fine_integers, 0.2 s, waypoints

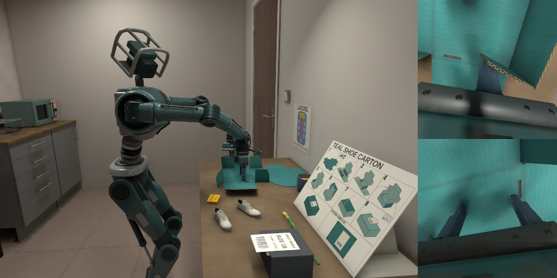R 530 -56 15, 0 0 -100, -8 -100 0, 84. L 493 94 36, -6 -21 -98, -99 9 4, 0. Base. Camera 296 -1334 507, 5 97 -22, 100 -6 -3
53017,-5628,1475,31387,-1277,66,8352,49296,9444,3612,19925,-21763,1721,0,0,0,0

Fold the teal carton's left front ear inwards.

52761,-5765,-109,31356,-881,-105,8441,45964,5188,2837,19916,-21720,1730,0,-8,-14,0
